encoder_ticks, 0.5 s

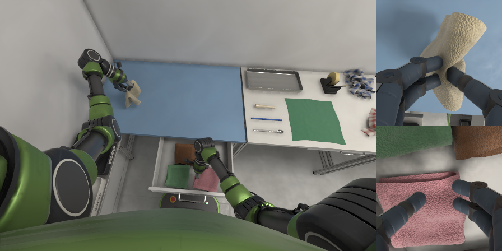R joints -32 -3 79 25 -107 41, 303 -32 728, 0 0 -100, 99 -15 1, 30, tips 0 -24 145, 12 23 147, -12 23 147. L joints 26 36 65 42 -107 71, 655 412 969, 17 0 -98, 1 -100 0, 1, tips 0 15 144, 12 -4 146, -12 -3 145. Torso joints 707. Base. Head 6 63. Camera 97 8 1692, 45 4 -89, 10 -99 0
1688,2013,2946,2335,835,2511,30,0,-24,145,12,23,147,-12,23,147,2344,2452,2787,2524,833,2858,1,0,15,144,12,-4,146,-12,-3,145,707,0,0,2048,2114,2765

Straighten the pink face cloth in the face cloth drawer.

1686,2019,2935,2328,833,2493,30,0,-24,145,12,23,146,-12,23,146,2344,2452,2787,2524,833,2858,0,0,-14,128,12,19,133,-12,19,133,707,0,0,2048,2115,2765
